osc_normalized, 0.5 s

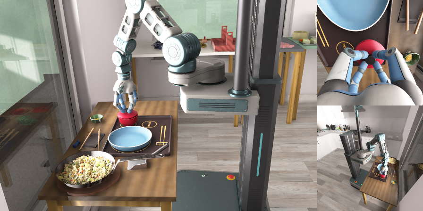R 456 -42 95, 0 0 -100, 74 -67 0, 25, tips 0 -20 157, 22 0 157, 0 24 157, -23 0 157. Base. Camera 50 1271 693, 17 -90 -40, -99 -17 -4

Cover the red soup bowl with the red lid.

[-0.005, -0.002, -0.011, 0.000, 0.000, 0.000, 0.66, 0.000, -0.039, 0.014, 0.044, -0.006, 0.015, 0.000, 0.059, 0.021, -0.059, -0.006, 0.020, 0.000, 0.000, 0.000]
